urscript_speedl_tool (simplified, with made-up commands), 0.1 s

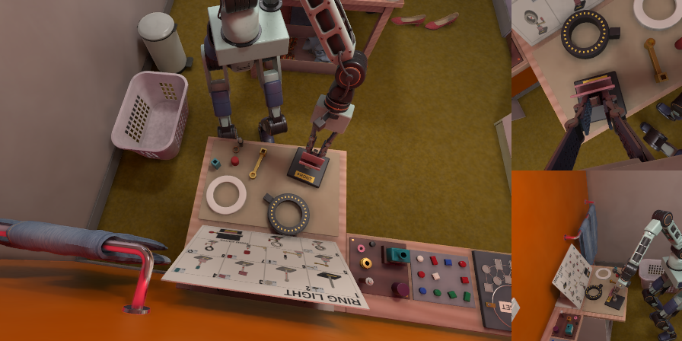R 170 740 335, -14 94 -31, -91 0 40, 21. Base. Camera 1648, -2 94 35, 100 2 0

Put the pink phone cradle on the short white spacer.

speedl(in_tool([-0.040, -0.001, 0.108, 0.00, 0.00, 0.00]), a=5)
rq_move(230)
set_base([0.000, 0.000, 0.00])
